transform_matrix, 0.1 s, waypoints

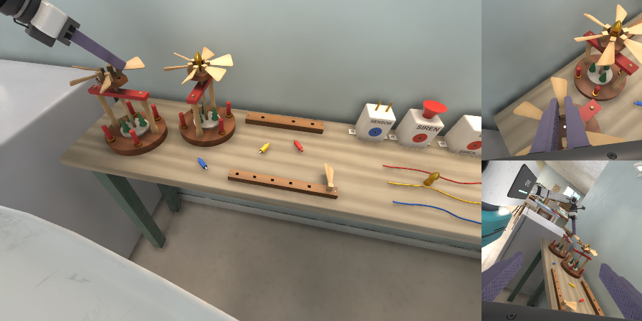R 327 -279 264, 8 99 -7, 90 -4 43, 128. L 504 532 222, 58 -20 -79, -32 -95 0, 11. Base. Head 24 49. Camera 141 32 466, 60 27 -75, 41 -91 0
right matrix: -0.424 0.902 0.078 0.327 0.096 -0.041 0.995 -0.279 0.901 0.429 -0.070 0.264; gripper: 0.128
left matrix: 0.749 -0.321 0.579 0.504 -0.255 -0.947 -0.195 0.532 0.611 -0.002 -0.792 0.222; gripper: 0.011
base: 0.000 0.000 0.000
head: 0.427 0.849

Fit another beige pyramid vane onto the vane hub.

right matrix: -0.423 0.903 0.078 0.328 0.096 -0.041 0.995 -0.278 0.901 0.429 -0.070 0.264
left matrix: 0.760 -0.278 0.587 0.505 -0.222 -0.960 -0.168 0.534 0.611 -0.002 -0.792 0.220; gripper: 0.000
head: 0.415 0.849
